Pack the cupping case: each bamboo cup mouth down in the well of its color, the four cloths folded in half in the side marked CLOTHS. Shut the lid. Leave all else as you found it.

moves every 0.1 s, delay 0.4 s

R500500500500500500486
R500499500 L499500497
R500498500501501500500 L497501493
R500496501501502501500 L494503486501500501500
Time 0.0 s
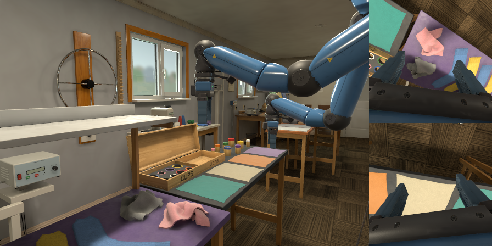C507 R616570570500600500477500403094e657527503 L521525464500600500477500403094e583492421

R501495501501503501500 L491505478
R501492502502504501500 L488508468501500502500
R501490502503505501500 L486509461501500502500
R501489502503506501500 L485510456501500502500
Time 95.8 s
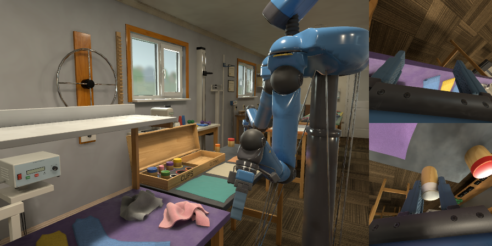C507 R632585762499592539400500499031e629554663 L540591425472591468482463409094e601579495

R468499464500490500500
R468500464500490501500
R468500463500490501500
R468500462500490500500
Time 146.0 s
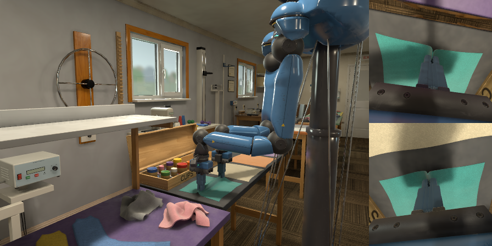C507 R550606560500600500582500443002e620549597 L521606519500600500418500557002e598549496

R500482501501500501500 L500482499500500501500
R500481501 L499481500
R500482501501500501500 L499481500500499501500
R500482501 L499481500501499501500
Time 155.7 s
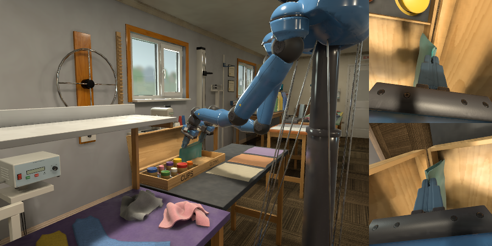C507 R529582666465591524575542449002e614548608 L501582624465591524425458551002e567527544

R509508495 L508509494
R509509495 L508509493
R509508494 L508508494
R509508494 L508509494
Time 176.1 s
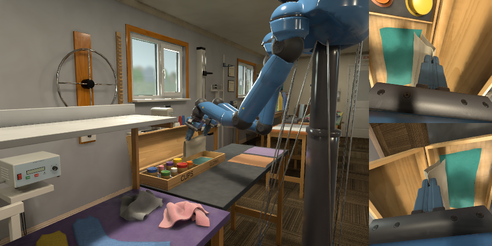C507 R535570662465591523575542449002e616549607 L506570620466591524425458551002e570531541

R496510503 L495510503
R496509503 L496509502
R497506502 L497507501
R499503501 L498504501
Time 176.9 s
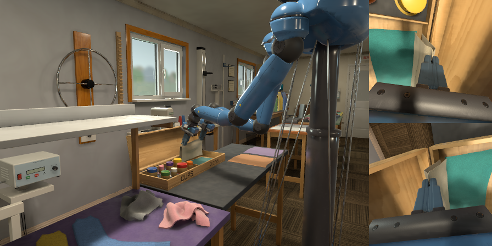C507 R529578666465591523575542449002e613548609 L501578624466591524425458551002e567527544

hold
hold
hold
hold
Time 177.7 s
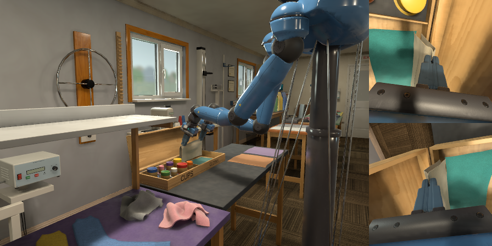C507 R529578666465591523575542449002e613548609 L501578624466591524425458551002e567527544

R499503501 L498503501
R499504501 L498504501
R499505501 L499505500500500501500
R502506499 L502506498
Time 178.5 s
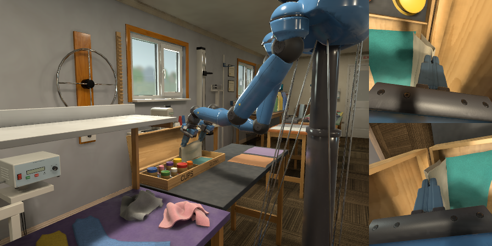C507 R529580666465591523575542449002e613548609 L500580624465591524425458551002e566526545

R508507495 L508507494
R509507495 L509507494
R509507494 L509508494
R509508494 L508508494
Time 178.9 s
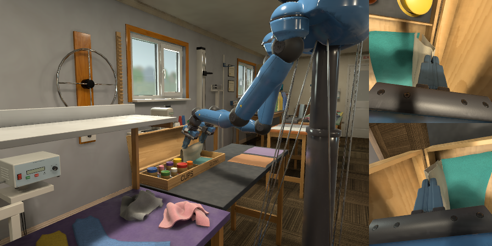C507 R531583665465591523575542449002e615549607 L502583623465591524425458551002e568528543

R509508494 L509508494
R509508495 L509508494
R509508495 L508508494
R509508495 L508508494499500500500
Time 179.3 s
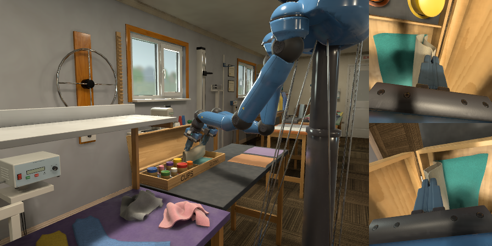C507 R534586662465591523575542449002e620549604 L506586620465591524425458551002e571532540

R509509494 L508508494
R508509495 L508509494
R508509495500500499500 L508509494500500499500
R508508495 L508509494
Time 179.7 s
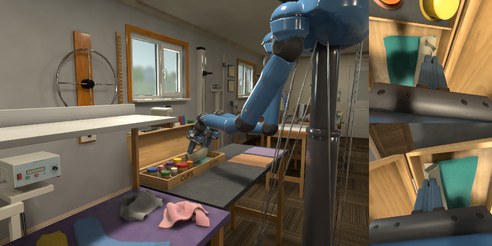C507 R538590660465591523575542449002e624549602 L510590618465591524425458551002e574534537

R508509494 L508509494
R509509495500501499500 L508509495499500500500
R508509495 L508510494
R508509495 L507510494
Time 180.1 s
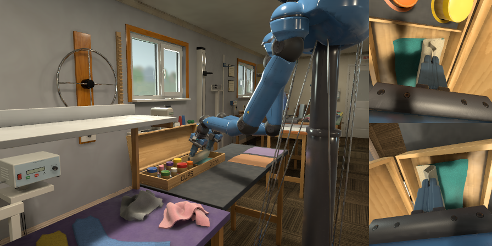C507 R542594657466591523576541449002e628549599 L513594616466591523425459551002e576537534

R508509495499500500500 L507509495500500499500
R508509496 L507509495
R508510495500500499500 L507510494499499500500
R508510495 L507510495499499500500
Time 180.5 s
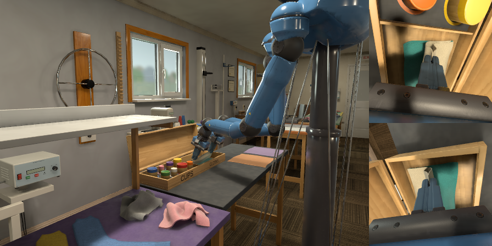C507 R545598655467591523576540448002e631549597 L517598613466591523425460552002e578538532

R507509496500500499500 L507509495499500499500
R506509497499500499500 L506509496
R505507497499500499500 L504507496499500499500
R503505498 L503505497
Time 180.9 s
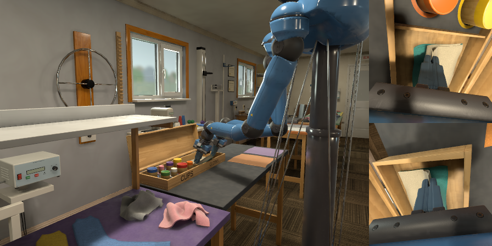C507 R549602653467592522576539448002e634549595 L520602611467592522424460551002e580540530

R502503499 L502504498
hold
L500500500
hold
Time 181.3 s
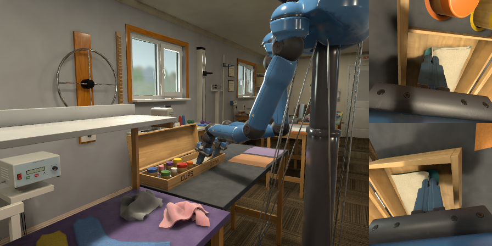C507 R552606651469593521576538448002e636549593 L523606609469593521423462552002e581541529

hold
R500500500500500500511 L500500500500500500511
hold
L499499500
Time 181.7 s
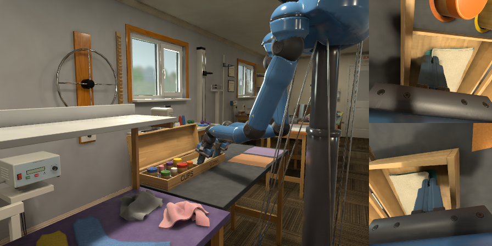C507 R552607651469593521577538448002e636549593 L523607609469593521423463552002e582541528

hold
hold
hold
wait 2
R501498499 L501498500
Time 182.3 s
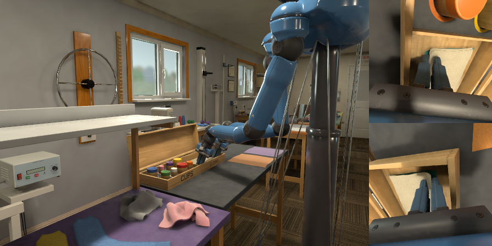C507 R552607651469593521577538448013e636549593 L523607609469593521423463552014e581541528

R502496499 L502496499
R503494498 L503494498
R503492498 L503493498
R503492498 L503492498
R503493498 L503493498
R502493498 L503493498
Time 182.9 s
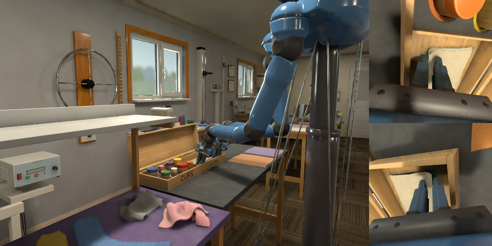C507 R552606651469593521577538448013e636549593 L523606609469593521423462552013e582541528

R502492498 L503493498
R503491498 L503491498
R504490498500500499500 L504489498
R505487497 L505487497499500499500
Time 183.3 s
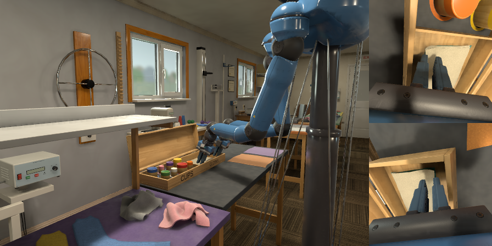C507 R553603650469593521576538448013e638548592 L525603608469593521423463552013e583542527

R506485496499500499500 L505486496
R506484496498500498500 L505484496499500498500
R506484496498500497500 L506484495498500497500
R505485496498500497500 L505486496498500497500
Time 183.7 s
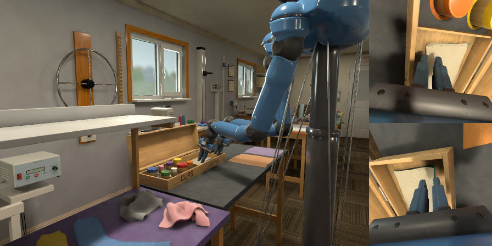C507 R555598649469593521577537448013e639548591 L527598607469593521423463552013e584543525

R504488497 L505488497498500498500
R503492498499500498500 L503491498
R502495499 L502495499499500499500
hold
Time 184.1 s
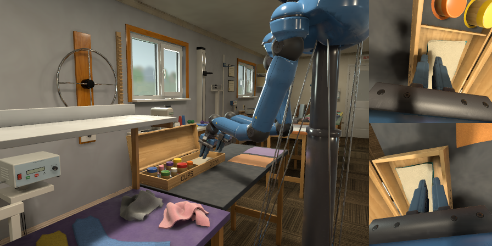C507 R557592647472594519578534447013e639548591 L529592605472594519422466553013e585543525

R500499500 L500499500
hold
hold
hold
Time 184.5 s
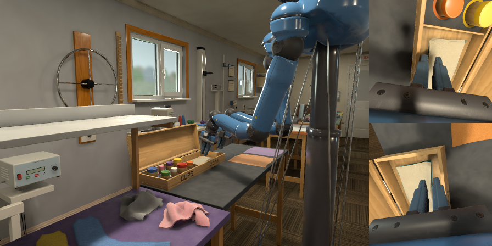C507 R559588646474595518579531447013e638548591 L530588604474595517422469553013e584543525

B500496495
B499488485
B498480475
B498472466
B497465458
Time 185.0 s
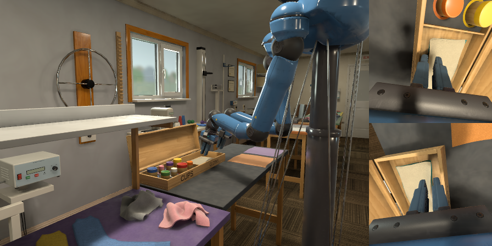C507 R559588646474595518579531446013e639548592 L530588604474595517421469554013e584543526

B496459450
L501500501 B495456444
B495452439
B494450437
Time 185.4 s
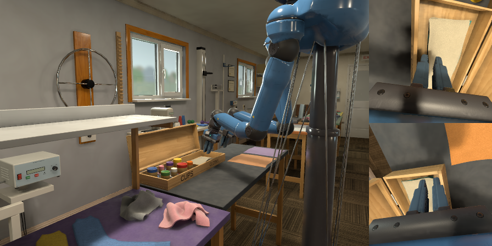C507 R571588661476595520574531440013e648548602 L539588622476595520426469560013e587543542

B494449436
R501500500 B494450437
B495451439
B495455443
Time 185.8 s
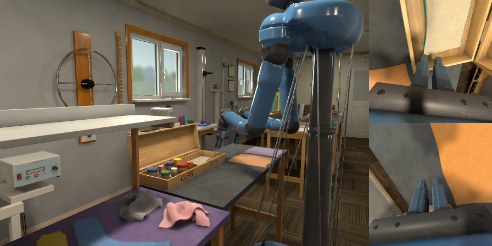C507 R596588686479595523564531430013e660548614 L558588652479595523436469570013e592543562

B496460449
B496465457
B497472465
B498480474
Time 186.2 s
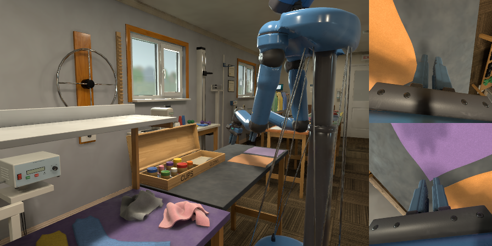C507 R637588714485595527547531417013e687548631 L593589689484595526453469583013e609543596

B500488484
hold
hold
hold
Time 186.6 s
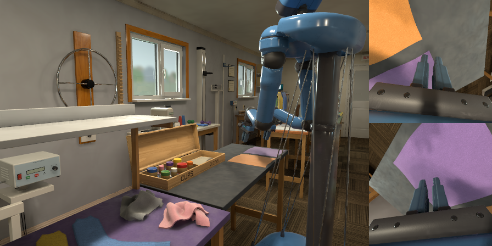C507 R663588725488595529537531412013e701548636 L617588706487595528463469588013e619543610

hold
hold
hold
hold
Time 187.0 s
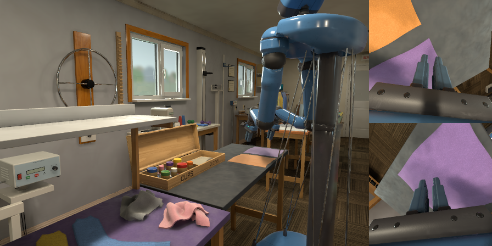C507 R666588726489595529535531412013e702548636 L619588708488595529465469588013e620543612

hold
hold
R499499501499499500530 L501500499500499500530
R500500503499497499500 L503500499499497499500
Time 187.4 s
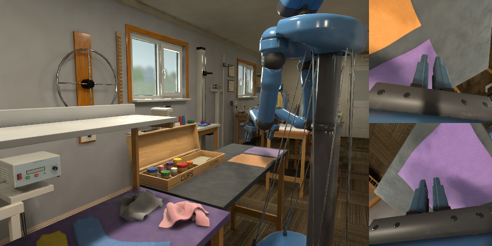C507 R667588726489595529535531412013e702548636 L620588708488595529465469588013e620543612

R500501506498494499500 L506500499497494499500
R499501509496491499500 L509500498496491498500
R499501512495489498500 L511501497495489498500
R500502513495487497500 L512503497495487497500
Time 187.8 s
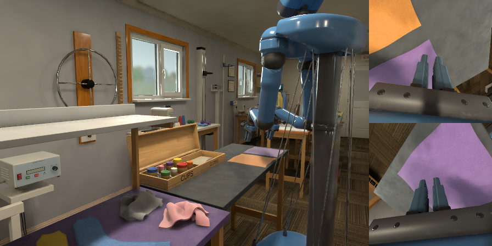C507 R666588727489595528536531412013e702548637 L619588708488595529464469588013e620543612

R501503513495486496500 L514504496495486496500
R501504513495486496500 L515504495495486496500
R502506513495486496500 L515506495495486496500
R503508512495486495500 L516507495495486495500
